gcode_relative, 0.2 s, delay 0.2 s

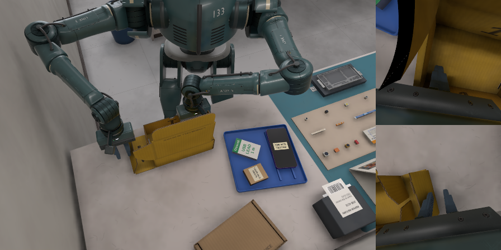R 484 -256 44, 18 6 -98, 34 -94 1, 25. L 361 -11 16, 12 4 -99, 35 -94 0, 0. Base. Camera 864 -18 865, -52 -2 -86, -2 100 -1

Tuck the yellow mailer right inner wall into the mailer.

T1 G91 G1 X1.6 Y-4.1 Z-7.3 A1.1 B-3.8 C-0.1 S51.9
T2 G91 G1 X0.0 Y0.0 Z0.0 A0.0 B0.0 C0.0 S0.2
